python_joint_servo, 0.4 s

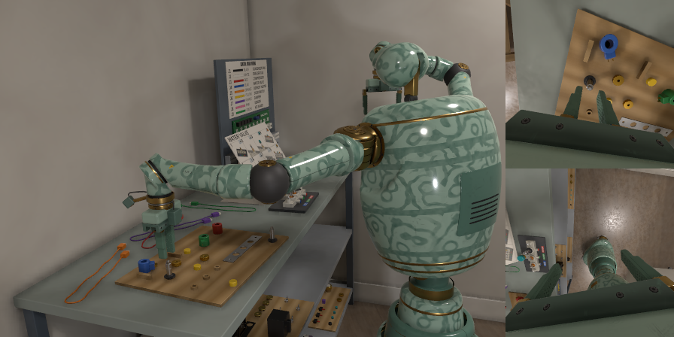R joints 140 50 -95 107 -107 135 -135, 408 -236 332, 0 0 -100, -57 -82 0, 110. L joints 113 107 -100 78 123 -112 45, 261 712 86, 1 -1 -100, 60 -80 1, 28. Torso joints 285. Base. Camera -752 1056 537, 83 -51 -23, -53 -85 -6
right.servo_j([2.438, 0.872, -1.667, 1.867, -1.871, 2.348, -2.352])
right.gripper.move(0.110)
left.servo_j([1.977, 1.864, -1.738, 1.357, 2.144, -1.962, 0.782])
left.gripper.move(0.028)
torso.move(0.285)
base.move(0.000, 0.000, 0.000)

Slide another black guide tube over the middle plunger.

right.servo_j([2.438, 0.871, -1.667, 1.867, -1.872, 2.348, -2.352])
left.servo_j([1.973, 1.862, -1.780, 1.352, 2.121, -1.898, 0.750])
